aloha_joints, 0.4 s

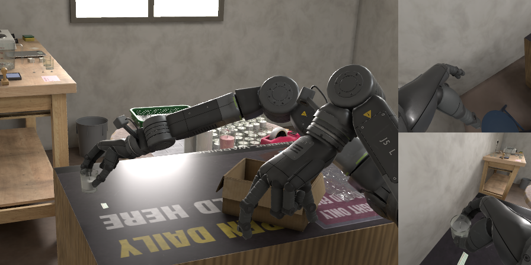R joints -26 134 -4 64 93 -22 106, 645 -680 70, 59 0 -81, 22 -96 16, 37, tips 15 16 124, 23 70 125, 6 67 125, -9 41 57, -21 40 52. L joints 124 8 -60 86 71 -116 70, 497 -20 237, 0 0 -100, -100 0 0, 96, tips 15 12 123, 23 -106 124, 6 -106 125, -10 -40 66, -21 -39 60. Torso joints 143. Camera 916 625 618, -38 -87 -31, -92 39 3
[2.169, 0.135, -1.044, 1.507, 1.235, -2.019, 1.222, 1.00, 0.015, 0.012, 0.123, 0.023, -0.106, 0.124, 0.006, -0.106, 0.125, -0.010, -0.040, 0.066, -0.021, -0.039, 0.060, -0.452, 2.332, -0.065, 1.120, 1.618, -0.390, 1.850, 0.39, 0.015, 0.016, 0.124, 0.023, 0.070, 0.125, 0.006, 0.067, 0.125, -0.009, 0.041, 0.057, -0.021, 0.040, 0.052, 0.143]

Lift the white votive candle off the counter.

[2.168, 0.135, -1.046, 1.505, 1.233, -2.017, 1.221, 1.00, 0.015, 0.012, 0.123, 0.023, -0.106, 0.124, 0.005, -0.106, 0.125, -0.010, -0.040, 0.066, -0.021, -0.039, 0.060, -0.208, 2.300, -0.147, 1.394, 1.493, -0.313, 1.816, 0.23, 0.016, 0.032, 0.122, 0.023, 0.063, 0.124, 0.006, 0.059, 0.123, -0.010, 0.041, 0.057, -0.021, 0.040, 0.052, 0.143]
